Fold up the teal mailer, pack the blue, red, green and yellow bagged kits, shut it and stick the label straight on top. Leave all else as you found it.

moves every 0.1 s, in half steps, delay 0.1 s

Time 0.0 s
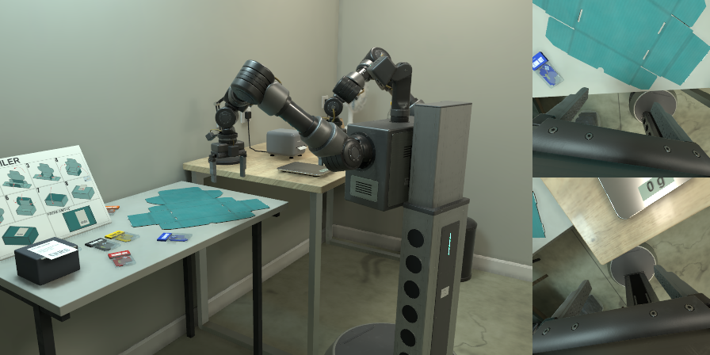C514 R566601697500600500578500562110e613507736 L469604649500600500578500562110e493518593

hold
R500498500 L500498500
R500492500e500492500 L500492500e500492500
R500482500e500482500 L500482500e500482500
R500474500e500472500 L502472500e500472500
R502466500e500466502 L502466500e500466500
R502458500e500460500 L502458500e500460500
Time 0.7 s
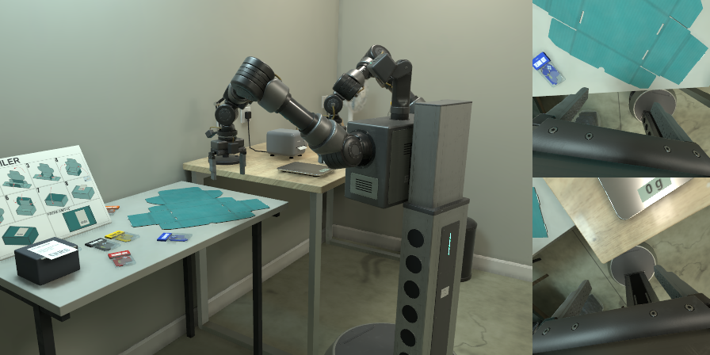C514 R566598697500600500578500562110e613504736 L469601649500600500578500562110e493515593

R500452500e502454500 L500452500e502454500
R500444500e505450497 L500444500e504450499
R500446500e504450499 L500444500e504450499
R502452500e502454500 L500450500e502454500
R502456500e500456500 L500456500e500456500
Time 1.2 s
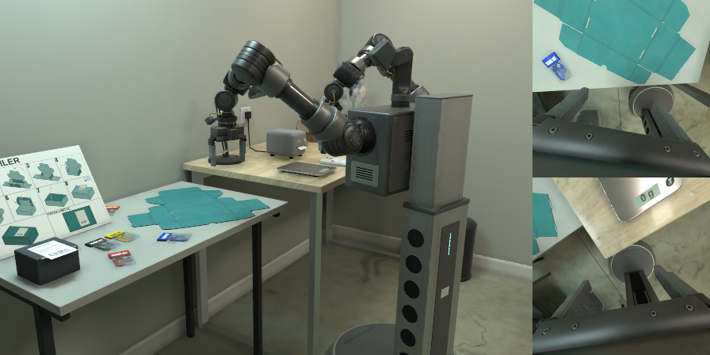C514 R566586697500600500578500562110e614492736 L469590649500600500578500562110e494503593

R500456500e500456500 L500458500e500456500
R500458500e498456500 L500458500e500456500
R500456500e498456500 L502456500e500456500
R502458500e498456500 L502456500e498456500
R500454500e500454500 L500454500e500456500
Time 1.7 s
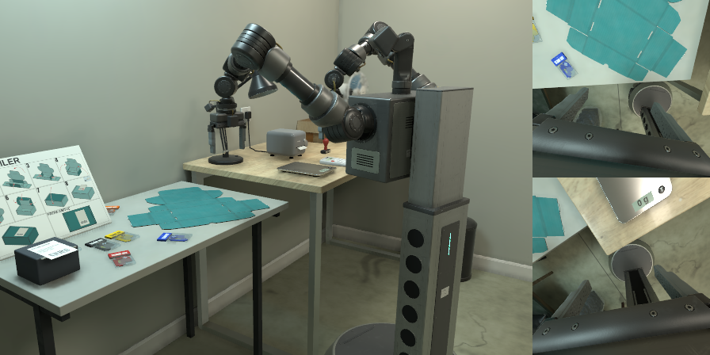C514 R566575697500600500578500562110e614481736 L469579649500600500578500562110e494492593

R500456500e500456500 L500456500e500456500
R500456500e500458500 L500458500e500456500
R502456500e500456500 L500456500e500456500
R502456500e500456500 L500454500e500454500
R500458500e500456500 L502456500e500456500
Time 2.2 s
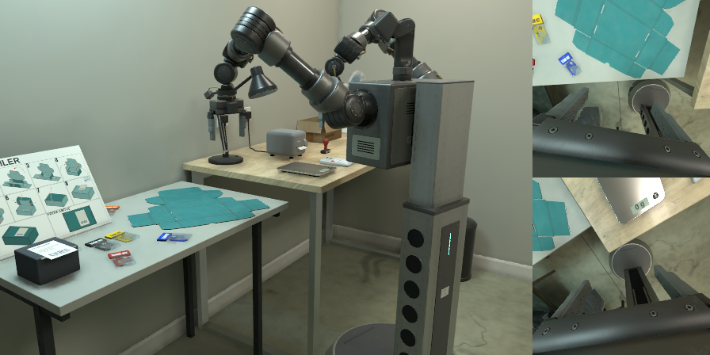C514 R566563697500600500578500562110e614470736 L469566649500600500578500562110e494481593

R500456500e500456500 L502454500e500456500
R500454500e500456500 L500454500e500456500
R502456500e500458502 L500458500e498458500
R502458500e500458500 L500458500e500458500
R500458500e500456500 L500458500e500456500
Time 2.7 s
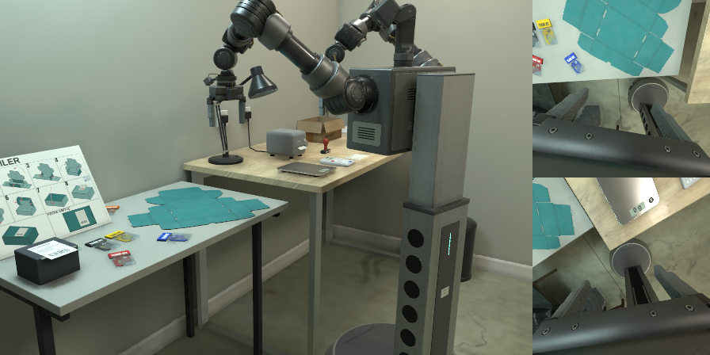C514 R566552697500600500578500562110e614459736 L469555649500600500578500562110e494470593

R500458500e498456500 L500456500e500456500
R500454500e500454500 L502454500e500454500
R500454500e500454500 L502454500e500456500
R500454500e500454500 L500454500e500454500
R502454500e500456500 L500454500e500456500
